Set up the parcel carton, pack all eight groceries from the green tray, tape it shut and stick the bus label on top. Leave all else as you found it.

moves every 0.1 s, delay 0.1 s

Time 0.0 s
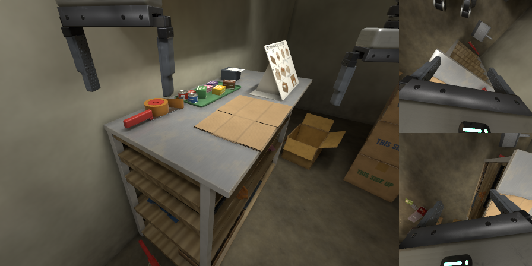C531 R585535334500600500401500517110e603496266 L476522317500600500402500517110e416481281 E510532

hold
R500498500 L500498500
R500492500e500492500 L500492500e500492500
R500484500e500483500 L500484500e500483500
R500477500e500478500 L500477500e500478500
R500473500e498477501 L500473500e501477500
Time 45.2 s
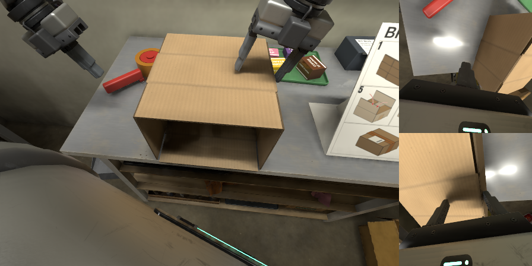C556 R534561331476597503597524490080e593509273 L443570340543590496590457491000e382528281 E526556

R506462500
R500466500
R499477500
R500489500
hold
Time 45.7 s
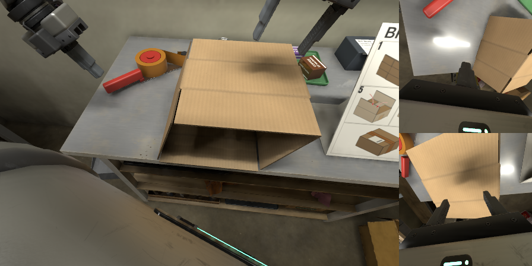C556 R538545331476597502597524490080e593502271 L443570340543590496590457491000e383528281 E526556

hold
hold
hold
hold
hold
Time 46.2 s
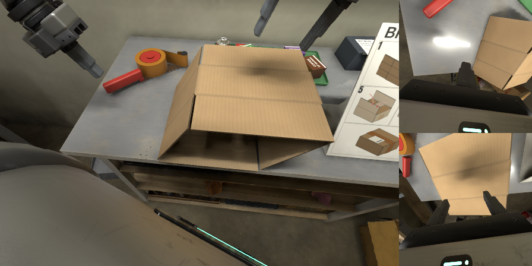C556 R538544331476597502597524490080e592502271 L443570340543590496590457491000e382528281 E526556

hold
hold
hold
hold
R511500492500505500500
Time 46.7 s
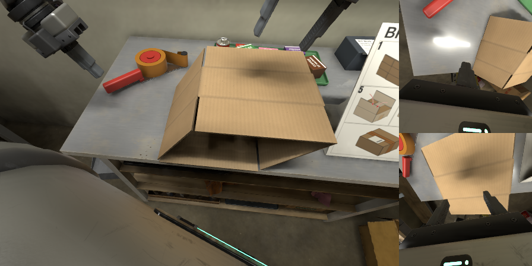C556 R538544331476597502597524490080e592502271 L443570340543590496590457491000e382528281 E526556

R524500483500512500500
R542499472500521501500
R556499462500528501500e548494446 L500500500
R563499457500531500500
R564498455500531500500
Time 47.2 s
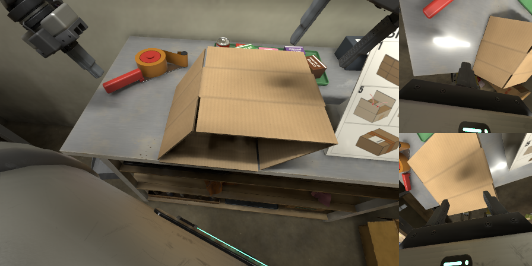C556 R555544319477597510589525463080e609500255 L443570340543590496590457491000e382528281 E526556

R564499456500532500500
R565499455500532500500
R565499455499532501500
R566499455499532500500
R565499455499531500500
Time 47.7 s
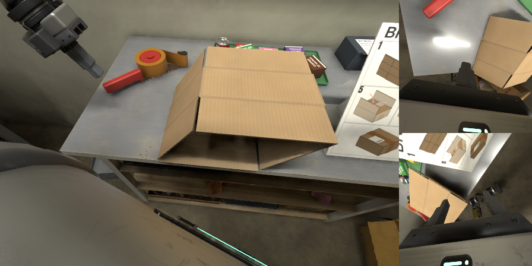C556 R590543295486596522552526419080e625506218 L443570340543590496590457491000e382528281 E526556

R562500457500530500500
R549500466500524500500
R533499477499516499500
R517499490499508499500
hold
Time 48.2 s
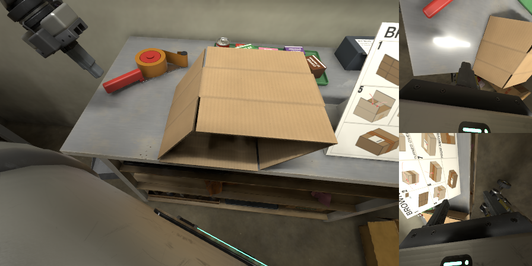C556 R618543276497596527509527404080e626518195 L443570341543590496590457491000e382528281 E526556

hold
R500500500
B499500499
B490500497
B475500492
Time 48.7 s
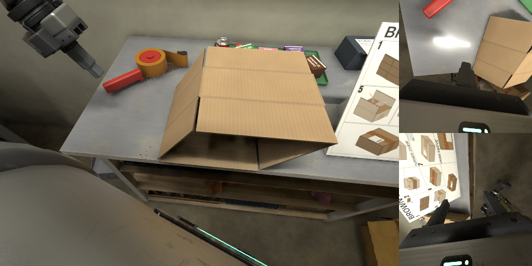C556 R620543275498597526507526404080e626518195 L443570340543590496590457491000e382528281 E526556

R499499497 B461500488
B454501486
B457501487
B469500490
B486500495
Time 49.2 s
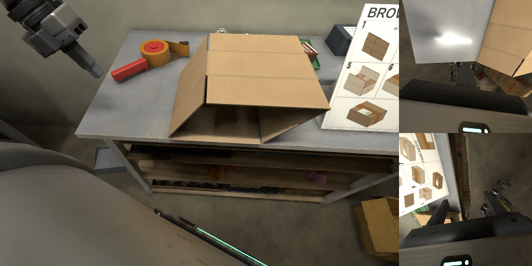C556 R620543275498596526507526404080e627518197 L443570341543590496590457491000e383528283 E526556

hold
hold
hold
hold
hold
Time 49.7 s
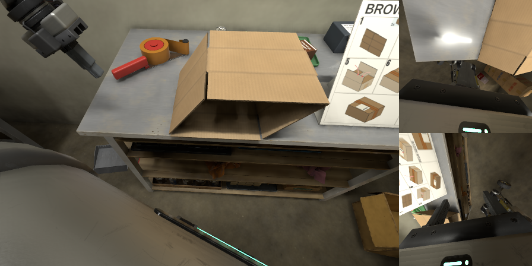C556 R620543275498596526507526404080e626518194 L443570340543590496590457491000e382528281 E526556

hold
E499493
E497471
E494442
E491419
E491416
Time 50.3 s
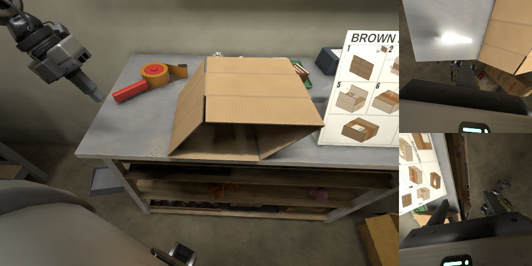C547 R619545275498597526509526404080e627520194 L441573337543590496590457492000e382531277 E525548

E493436
hold
hold
hold
hold
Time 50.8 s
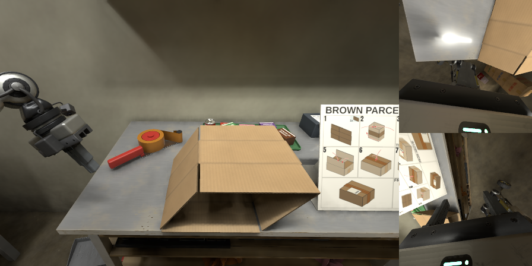C532 R618551275497597526512526404080e628526195 L438578333543590498590457495000e380536271 E523532

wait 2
L501500500500501501540
L508499499502505503540
L518498498505510507540
L532493497509517512511
L544487495513524515500
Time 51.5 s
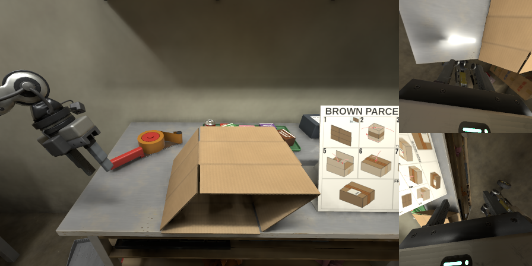C532 R618551275497597526512526404080e628526195 L444577332536593498592465483050e381536274 E523532

L551482492516528515500
L553478489516529514500
L555476487515529512500
L557476486515529510500e546479551
L558479484515528511500e554472548
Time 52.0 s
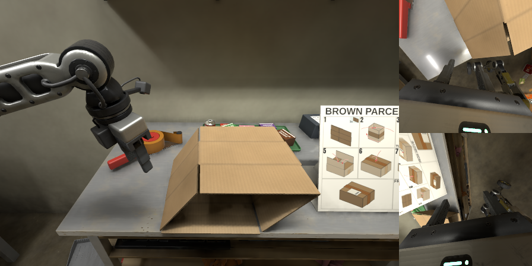C532 R618551275497597526512526404080e628526195 L473566327513598514573500432050e395531300 E523532

L558483483516527513500e566471545
L558490484519525514500
L559498485522522514500e585468527
L557507486525519514500e591456509
L554513489528517514500e594461496
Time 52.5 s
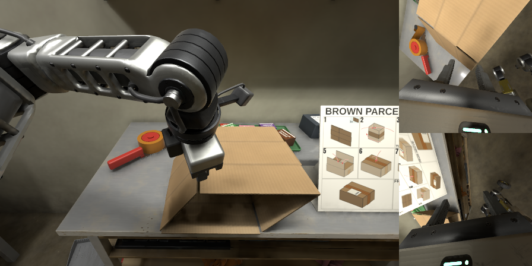C532 R618551275497597526512526404080e628526195 L504561319500589546530544415050e433515322 E523532

L552521492530514513500e599482488
L549526493529512510500e595499481
L538524494523509506500e573502476
L525517496515506503500e548498476
L512509499507503501500e523498486
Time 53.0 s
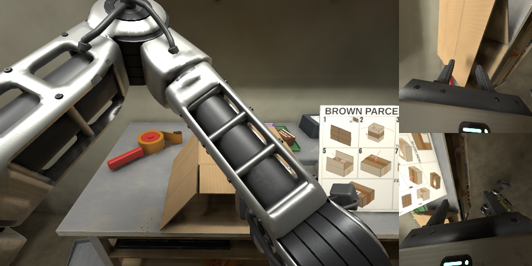C532 R618551275497597526512526404080e628526195 L529572315499556583501583444050e482505315 E523532

L503503500502501500500
L500501500
hold
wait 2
L499500501
L499501501
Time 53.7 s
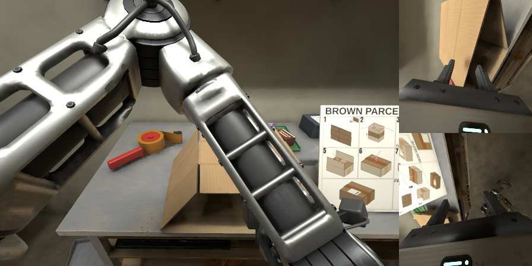C532 R618551275497596526512526404080e628526195 L531573314501553585500585447050e488505311 E523532

L500501501
hold
hold
hold
L500502504e500497499
L501506508e500495498
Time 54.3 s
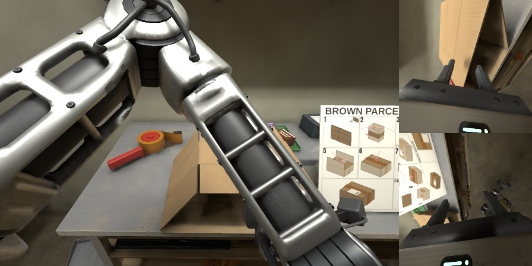C532 R618551275497597526512526404080e628526195 L531573315501553585500585447050e488505311 E523532

L502510514e501496497
L503513519e499500500
L503510521
L502504521
L501490522
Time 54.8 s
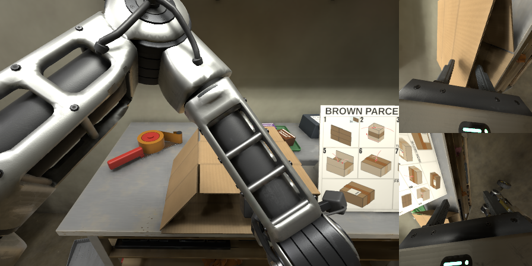C532 R618551275497597526512526404080e628526195 L532578323500553585499585447050e487504311 E523532

L500478522500500500476
L500472522
L500470524
L500472526
L501474527
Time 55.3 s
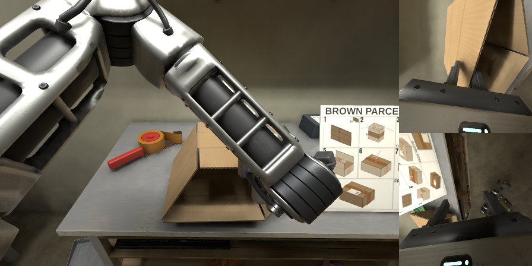C532 R618551275497596526512526404080e628526195 L532567336500553585500585447026e477498313 E523532

L501475528
L500478527
L500484521
L500490514
L500495507
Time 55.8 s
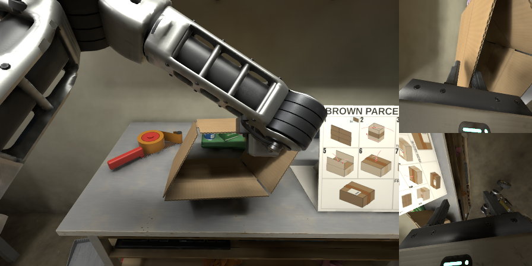C532 R618551275497596526512526404080e628526195 L532555350500553585500585447026e468494314 E523532

hold
hold
L500500500500500500474
hold
hold
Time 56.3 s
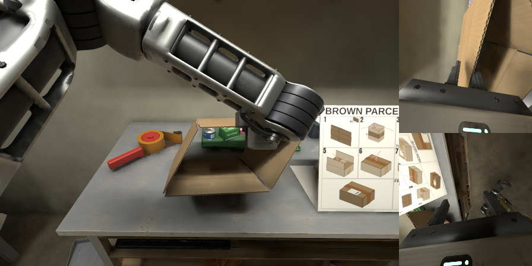C532 R618551275497597526512526404080e628526195 L532554351500553585499585447009e467494314 E523532

hold
hold
hold
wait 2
L499495503497500500500
L497489506493500500500
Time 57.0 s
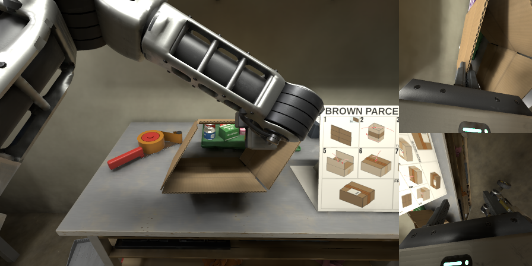C532 R618551275497597526512526404080e628526195 L532554351501553585500585447003e467494314 E523532

L494481510488501500500
L491476514485503501500
L488475515484506501500
L487477515484509501500
L486483514484512502500
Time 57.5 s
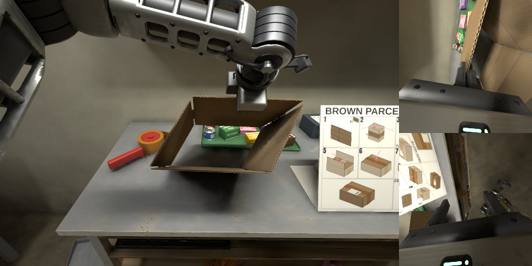C532 R618551275497596526512526404080e628526195 L527543358505573569495569428003e455493314 E523532

L486490513484514503500
L487496513485516504500
L488498512485517505500
L489501510485518506500
L491503509485519507500
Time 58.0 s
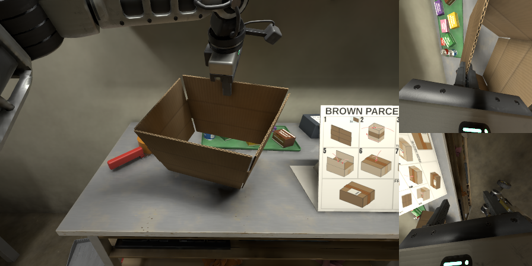C532 R618551275497596526512526404080e628526195 L520539365515590540468543415003e445498317 E523532

L494507508486520508500
L496509506487519509500
L497511504487518510500
L499513503488517511500
L501517503489515512500
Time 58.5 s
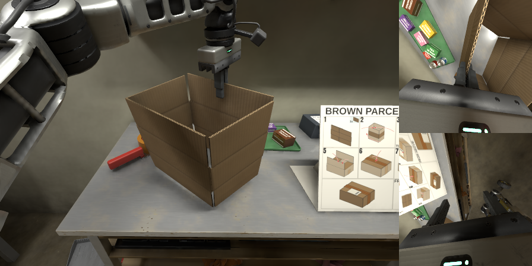C532 R618551275497597526512526404080e628526195 L517544368508599509434512426003e454504321 E523532

L503517502490513512500
L501511500493510508500
L498505498497507503500
L497501498500504501500
hold
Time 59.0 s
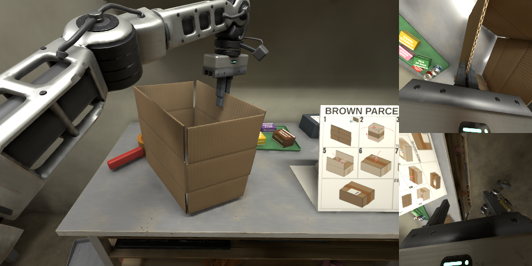C532 R618551275497597526512526404080e628526195 L517550368495600496420494440003e470509321 E523532

hold
hold
hold
L499502500499500501500
L499505499
L500507499
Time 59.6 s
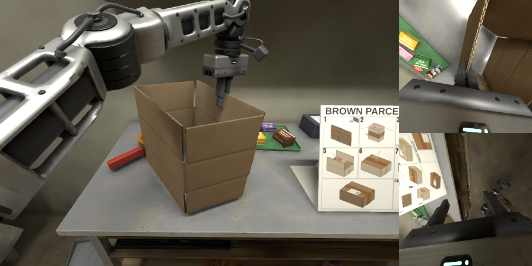C532 R618551275497597526512526404080e628526195 L517550368494600496420493440003e470509321 E523532

L500506500500500500527
L500504500
L500501500500500500500
hold
hold
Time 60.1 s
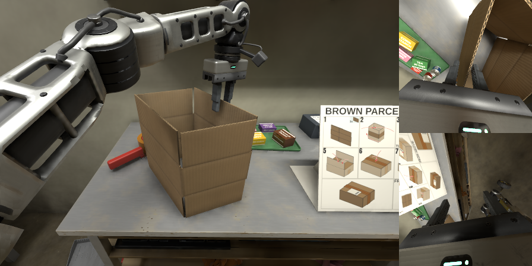C532 R618551275497597526512526404080e628526195 L517553368494600496420493440030e469510322 E523532

hold
L500499500
L500493500
L500484500
L500472500
L500464500
L500469499
